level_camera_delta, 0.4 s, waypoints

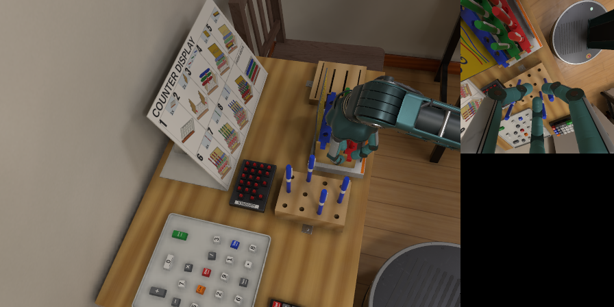R 163 756 510, 0 100 0, 23 0 -97, 19, tips 0 -18 152, 15 9 153, -15 9 153. Base. Camera 936, -9 82 57, 99 11 0

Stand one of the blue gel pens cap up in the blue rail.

R496522458500501501501t500500500i500500500m500500500 B500500500
